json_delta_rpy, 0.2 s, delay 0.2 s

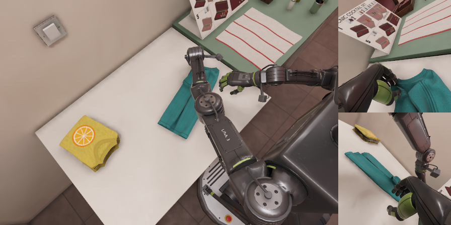R 385 -132 79, 21 12 -97, 85 47 24, 35, tips 15 22 124, 21 72 125, 4 72 126, -13 72 122, -27 74 109. L 607 -166 39, 0 -1 -100, -65 76 0, 19, tips 15 -31 124, 21 -64 125, 4 -65 125, -12 -63 121, -28 -65 109. Base. Camera 168 379 942, 34 -25 -91, -67 -74 -4

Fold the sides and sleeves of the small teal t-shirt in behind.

{"left": {"position": {"x": 0.5, "y": 4.4, "z": 10.5}, "rotation": {"roll": 0.0, "pitch": 0.0, "yaw": 0.9}, "grip": 0.35, "thumb": {"thumb_x": -0.1, "thumb_y": 2.2, "thumb_z": -0.1}, "index": {"index_x": 0.0, "index_y": -2.3, "index_z": 0.1}, "middle": {"middle_x": 0.0, "middle_y": -2.5, "middle_z": 0.1}, "ring": {"ring_x": 0.0, "ring_y": -2.1, "ring_z": 0.2}, "little": {"little_x": 0.0, "little_y": -2.0, "little_z": 0.0}}}
